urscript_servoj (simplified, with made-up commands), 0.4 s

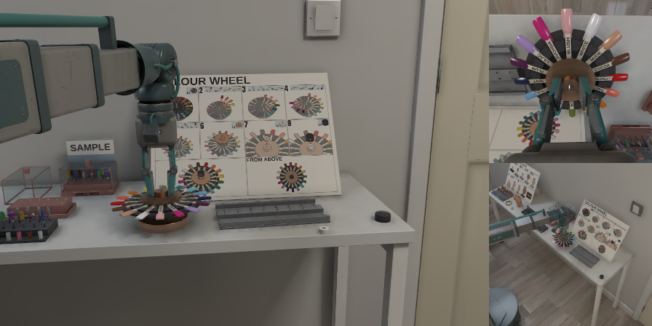R joints 22 92 94 92 0 -92 156, 649 -238 74, 0 0 -100, -5 100 0, 25. Torso joints 585. Base. Camera -156 -327 323, 96 -9 -25, -9 -100 -1
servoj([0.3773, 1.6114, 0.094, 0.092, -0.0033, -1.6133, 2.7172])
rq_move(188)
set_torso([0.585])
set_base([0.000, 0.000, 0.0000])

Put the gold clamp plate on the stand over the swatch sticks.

servoj([0.3774, 1.6098, 0.094, 0.092, -0.0033, -1.6117, 2.7173])
rq_move(148)
